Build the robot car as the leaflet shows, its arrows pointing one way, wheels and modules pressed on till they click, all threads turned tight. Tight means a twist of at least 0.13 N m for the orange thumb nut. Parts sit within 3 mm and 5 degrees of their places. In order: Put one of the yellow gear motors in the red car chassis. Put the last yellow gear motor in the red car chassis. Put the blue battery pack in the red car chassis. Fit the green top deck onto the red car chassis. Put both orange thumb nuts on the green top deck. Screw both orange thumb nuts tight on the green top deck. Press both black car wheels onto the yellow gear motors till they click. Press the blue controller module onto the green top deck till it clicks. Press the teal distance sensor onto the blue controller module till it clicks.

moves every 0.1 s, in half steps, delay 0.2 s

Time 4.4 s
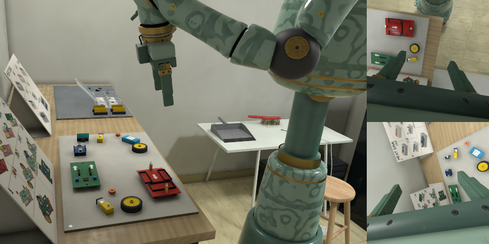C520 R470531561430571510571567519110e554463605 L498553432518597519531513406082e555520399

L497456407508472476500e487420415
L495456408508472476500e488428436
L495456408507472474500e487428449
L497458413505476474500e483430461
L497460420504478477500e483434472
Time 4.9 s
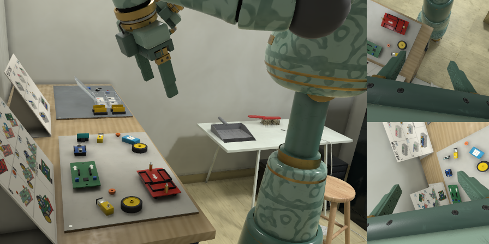C520 R470531561430571510571567519110e554463605 L497542407532589534558510419082e550499373

L499470441504482481500e484450485
L500480460501488487500e486466492
L501490480
hold
L500500500
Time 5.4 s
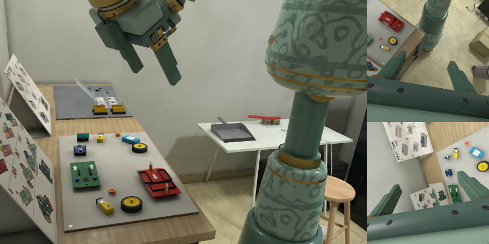C520 R470531561430571510571567519110e554464605 L496533388541580544573500432082e546483366

L500500500
hold
hold
B502497499
B506493497
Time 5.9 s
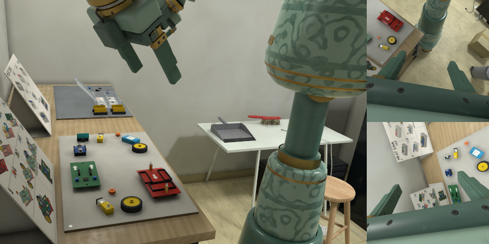C520 R470531561430571510571567519110e554464605 L496532387541580544573500432082e546483366

B511488496
B514484494
B517480493
B520477491
B523474490
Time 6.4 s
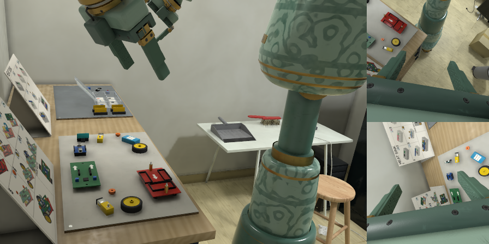C520 R467531569430571512572567518110e551464611 L490533395542580543572500431082e540483372

B525472490
B526470489
B527469489
B526470489
B525471489
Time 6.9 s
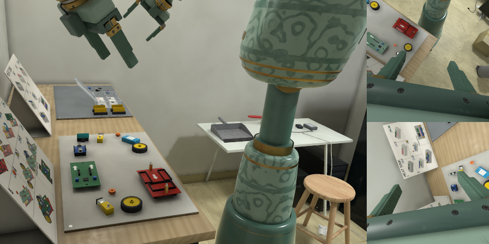C520 R458531590431571514572567515110e545464628 L474533415543580542569500428082e525483389

B523473490
B522474491
B519477492
B516482493
B513486494
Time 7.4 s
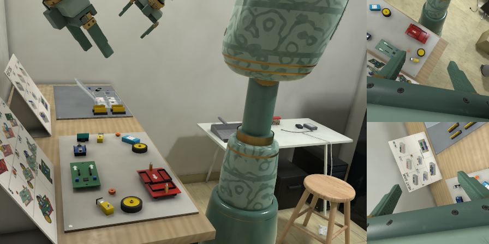C520 R451531611432571517573567512110e538464646 L460532436545580540566500425082e509483409

B509490496
B505494498
hold
hold
hold
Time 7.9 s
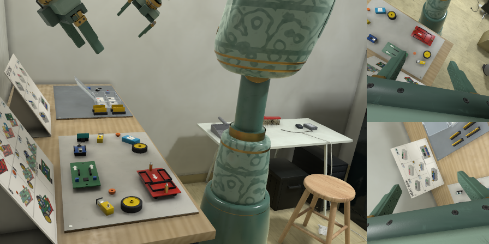C520 R448531620432571518573567511110e536464655 L455532445546580539565500424082e502483418

hold
hold
hold
R502504499 L502502499
R502510499e504522500 L502510499e499500496
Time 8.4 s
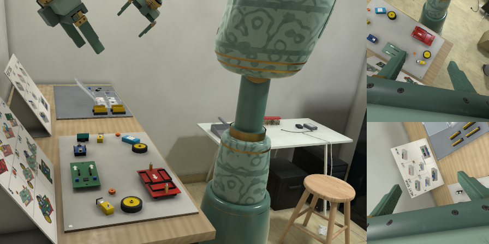C520 R448531619432571518573567511110e536464655 L455532444546580539565500424082e502483418

R502518499e508536503 L502518499e497504493
R501526502e508542503 L500526500e497514493
R500532500e505548502 L500532500e498522494
R500538500e505554502 L501540502e499530496
R502546499e504558500 L500544500e499536498
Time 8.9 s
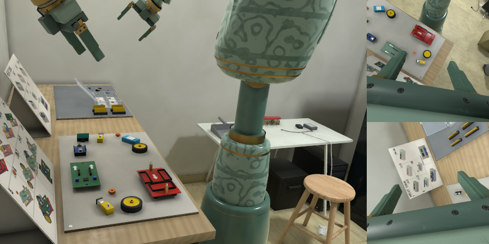C520 R448537620432571518573567511110e537473655 L455539444546580539565500424082e502486416

R500552500e504560499 L502552499e498540501
R500548500e504554499 L502548499e498536501
R500540500e502546499 L500540500e499532498
R502538499e503546501 L500538500e499534498
R502536499e503546501 L502538499e499536498
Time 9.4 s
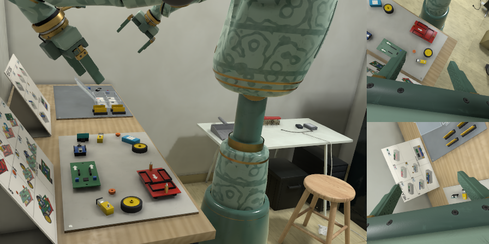C520 R448549620432571518573567511110e538485655 L455550444546580539565500424082e501494416

R502536499e503544501 L502538499e499536498
R500538500e503544501 L500538500e499536498
R500540500e503546501 L500538500e499536498
R500540500e503548501 L500540500e499536498
R502538499e503546501 L501538502e499538498
